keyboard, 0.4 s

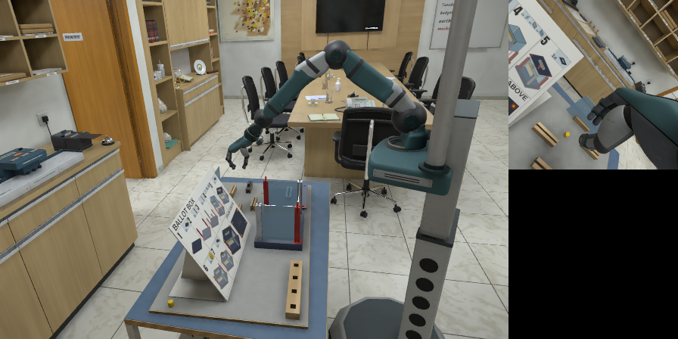R -92 572 1313, 1 100 8, -99 0 13, 29, tips 15 25 124, 21 69 126, 4 68 126. Base. Camera 807, -2 41 91, 100 4 0

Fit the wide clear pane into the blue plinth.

> a76 w50 i1 e1 l1
